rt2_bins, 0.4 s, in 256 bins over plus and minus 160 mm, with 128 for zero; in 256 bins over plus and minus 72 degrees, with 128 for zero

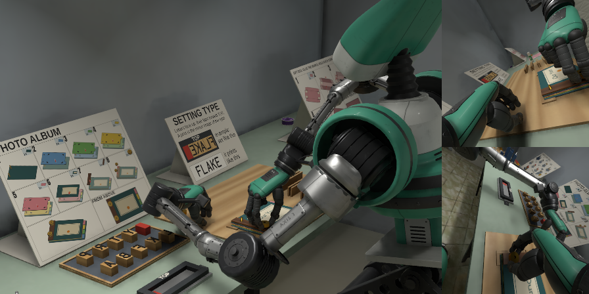R 380 32 819, 0 1 -100, 53 85 1, 17, tips 15 31 124, 24 62 125, 6 64 126, -10 42 56, -22 41 51. L 540 71 806, -4 -51 -86, -25 84 -49, 12, tips 15 -34 124, 21 -61 126, 4 -61 125, -12 -61 122, -28 -64 109. Base. Camera -424 1378 1522, 55 -78 -31, -82 -57 0

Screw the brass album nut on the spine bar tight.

0 128 129 128 128 128 48 248 128 127 128 128 128 128 128 128 128 128 128 128 128 128 128 128 128 128 128 128 128 171 128 128 128 128 128 128 128 128 128 128 128 128 128 128 128 128 128 128
